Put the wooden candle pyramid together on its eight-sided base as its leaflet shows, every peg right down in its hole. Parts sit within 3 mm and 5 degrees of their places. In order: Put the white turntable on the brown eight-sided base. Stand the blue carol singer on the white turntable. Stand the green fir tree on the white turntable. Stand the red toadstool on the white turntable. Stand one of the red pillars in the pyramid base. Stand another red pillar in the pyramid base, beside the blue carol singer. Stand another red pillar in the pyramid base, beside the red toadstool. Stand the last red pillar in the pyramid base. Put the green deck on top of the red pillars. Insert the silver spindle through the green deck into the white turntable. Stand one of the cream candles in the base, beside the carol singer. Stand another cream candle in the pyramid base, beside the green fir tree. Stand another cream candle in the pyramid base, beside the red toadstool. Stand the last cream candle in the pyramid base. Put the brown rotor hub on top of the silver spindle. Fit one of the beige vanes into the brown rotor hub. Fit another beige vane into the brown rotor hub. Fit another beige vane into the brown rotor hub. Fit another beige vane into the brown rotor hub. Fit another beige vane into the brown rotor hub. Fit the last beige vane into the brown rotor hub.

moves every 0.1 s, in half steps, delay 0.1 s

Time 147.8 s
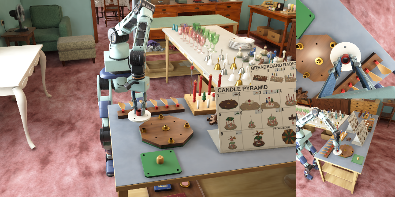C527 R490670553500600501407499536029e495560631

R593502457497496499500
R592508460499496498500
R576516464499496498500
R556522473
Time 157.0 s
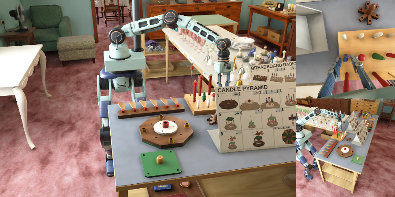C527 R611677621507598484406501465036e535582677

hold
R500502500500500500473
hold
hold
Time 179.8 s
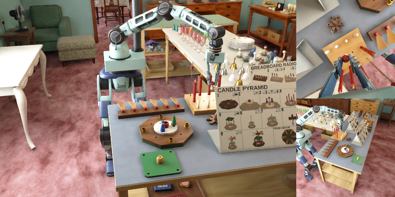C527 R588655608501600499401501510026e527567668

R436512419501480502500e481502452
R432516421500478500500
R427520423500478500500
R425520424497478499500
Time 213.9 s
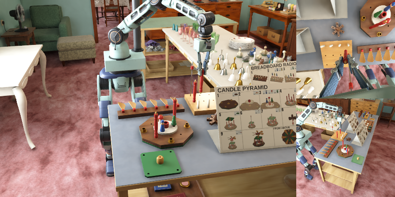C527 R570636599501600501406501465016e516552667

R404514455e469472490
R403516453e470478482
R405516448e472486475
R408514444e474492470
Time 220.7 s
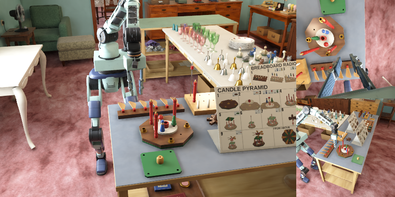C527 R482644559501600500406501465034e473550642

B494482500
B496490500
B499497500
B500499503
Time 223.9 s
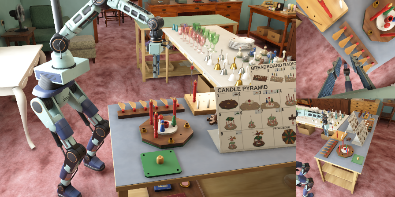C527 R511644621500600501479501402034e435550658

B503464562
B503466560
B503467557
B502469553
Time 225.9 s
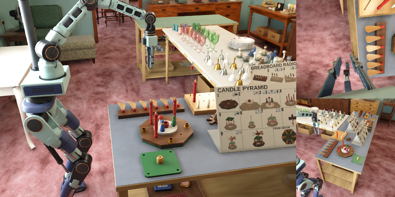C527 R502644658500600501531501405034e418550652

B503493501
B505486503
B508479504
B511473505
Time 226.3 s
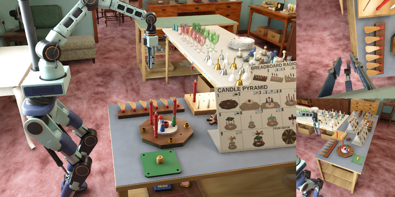C527 R504644656500600501532501405034e420550650

B512470505
B513469506
B512470506
B511472505
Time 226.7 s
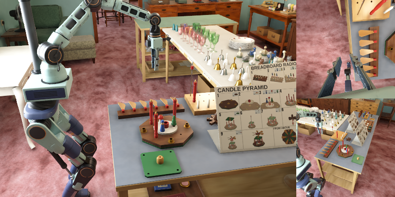C527 R509644648500600501533501406034e426550639

B509476504
B507483503
B504491502
hold
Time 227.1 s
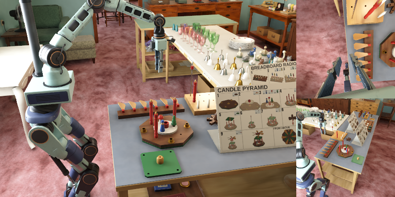C527 R515644638500600501534501406034e431550630

hold
R509500496 B500500500
R521500488501502497500
R537500479502504495500
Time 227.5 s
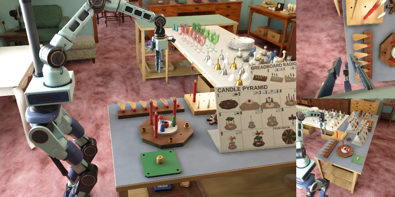C527 R516644638500600501535501406034e432550629

R550498476503504492500
R567498468503506488500
R581498460504508483500
R584498458505510481500
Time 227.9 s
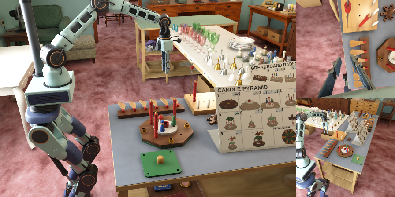C527 R527644632506600503531501405034e438553626

R590498456506510480500
R589500454506510478500
R587500455506512478500
R581502460505510481500
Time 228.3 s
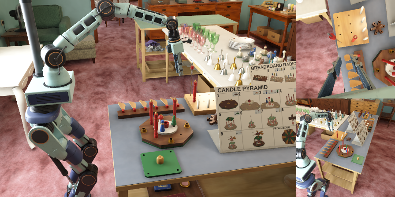C527 R546644623520598505524500403034e446559619

R572506464502508484500
R558508472501504488500e527536486
R541510480501502493500e519532489
R524510490500502496500e510518493
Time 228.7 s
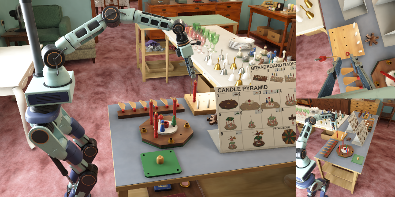C527 R562644615531595506519500402034e453567614

R511508495500502496500
R504504500
hold
R500500500
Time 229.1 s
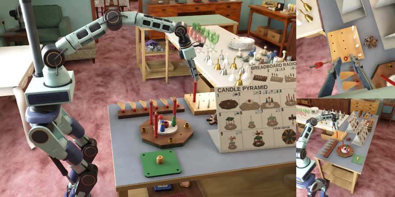C527 R565646613534594506518500402034e455569613

hold
hold
hold
R498506501
R496512502
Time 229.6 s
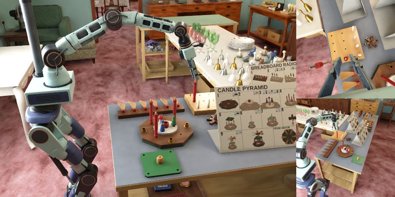C527 R565646613534594506518500402034e455569613

R496526502
R498538501
R500546500
R500542500
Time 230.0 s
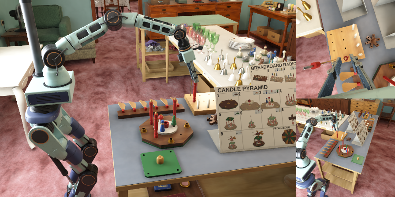C527 R565652614534594506518500402034e455570614

R500530500
R500518500
hold
hold
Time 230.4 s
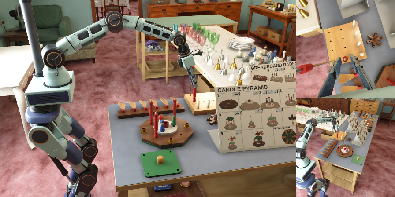C527 R565659614534594506518500402034e456573614

R500498500500500500474
hold
hold
hold
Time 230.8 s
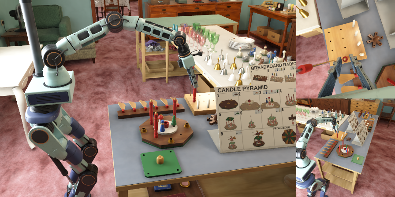C527 R565659614534594506518500402026e456573614

hold
hold
hold
R500494500
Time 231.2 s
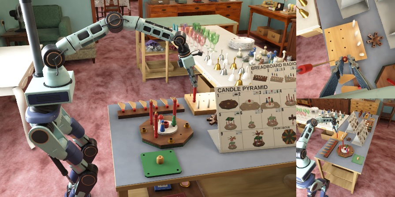C527 R565659614534594506518500402016e456573614

R500486500
R500478500
R498472496
R495466483
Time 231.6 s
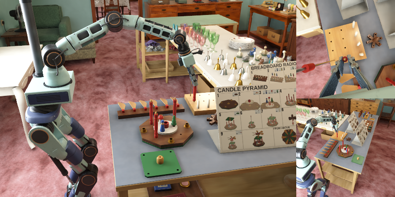C527 R565656614534594506518500402016e456572614

R488464464500504500500
R479468437500506500500
R470476417501508502500
R465484402501510502500
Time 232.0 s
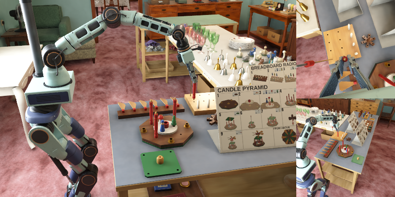C527 R562649606534594505515500401016e453565612

R465488395500514500500e484464474
R463490396498514501500
R463492396498514501500
R464494393501516502500
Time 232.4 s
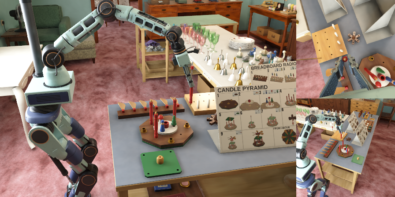C527 R555646584535594502506500400016e449556605

R464494393501516502500
R466494397498514501500
R465496395498514501500e495490469
R465502395500514500500
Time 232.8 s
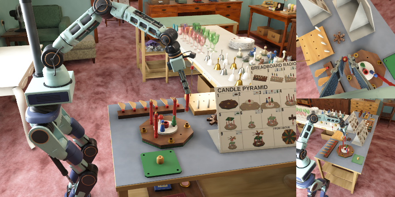C527 R547644560534594498495500400016e447551596

R463510396500514500500
R468524407498510501500
R472536423498508501500
R483544451
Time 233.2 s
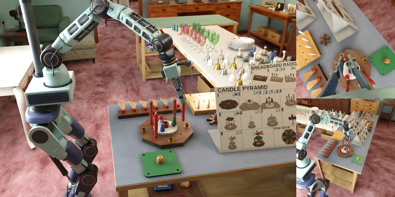C527 R539647538534594495485500401016e447550588

R492538477500502500500
R496526491
R498514496
hold
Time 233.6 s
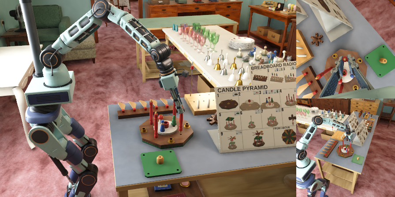C527 R537655531533594494483500401016e450553583

hold
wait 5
R501502502
R503506503
R503510503499500498500
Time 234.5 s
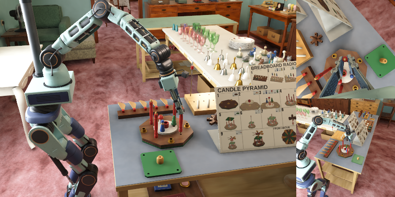C527 R537655531534594494483500401016e450553583

R503510501
R501510502
R500512500
R500512500
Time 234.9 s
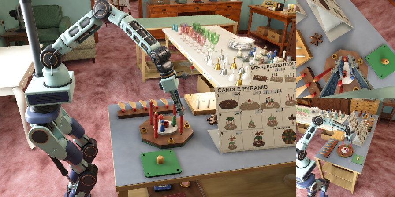C527 R537657531534594494483500401016e450554583

R500510500
R500510500
R500510500
hold
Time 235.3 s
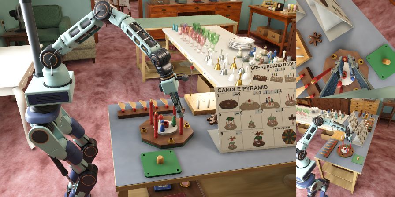C527 R537660531534594494483500401016e451555583

hold
R498502501500500500517
hold
hold
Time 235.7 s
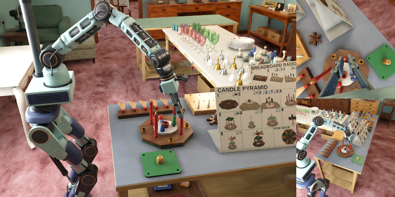C527 R537660531535594494483500401020e451555583

hold
R500494500
R502480499
R502462499e494492511
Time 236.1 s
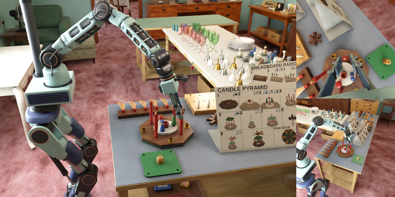C527 R537660531535594494483500401034e451555583

R500446500
R485442491501502502500
R456456469501508502500
R433476451502516504515
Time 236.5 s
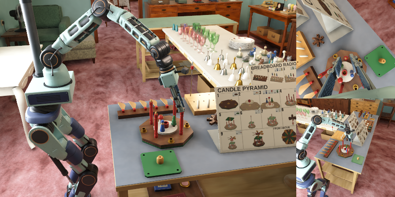C527 R536650531534594494483500402034e448551584

R421492441502522504500
R425510435501524506500
R435526428501524506500
R451542423502524505500
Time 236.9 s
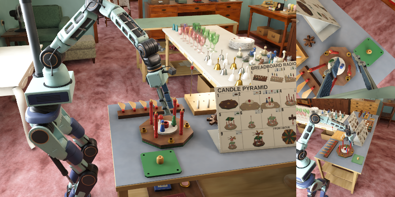C527 R520647518531595490468500405049e443545582

R464554419502524505500e531540462
R480562419502522504500e539552459
R488568422502520504500
R494570431502516504500
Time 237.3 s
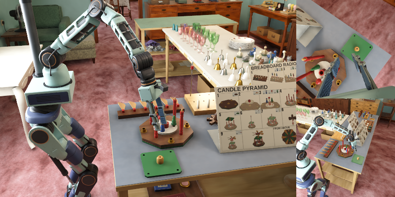C527 R512659501525596487452500412049e448553573

R496570441501512502500
R497564453498510501500
R496552471
R499536487499502498500
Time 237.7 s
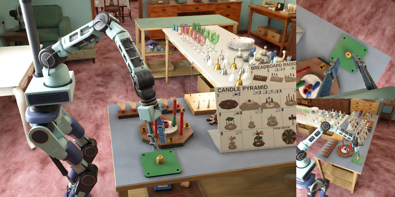C527 R511674487521597486443500418049e454566563

R499520494
R501510497
hold
hold
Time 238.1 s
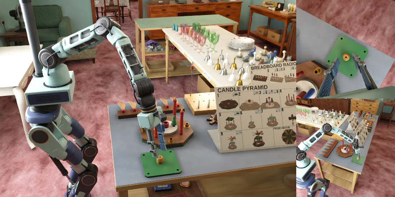C527 R511679485522597485442500418049e455569560

hold
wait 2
R501508497
R503518497
R501534497
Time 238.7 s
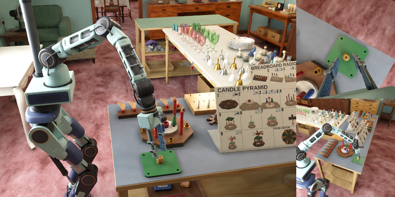C527 R511680485522596485442500418049e455569560

R499542498
R500534500
R501518502
R500504500500500500500
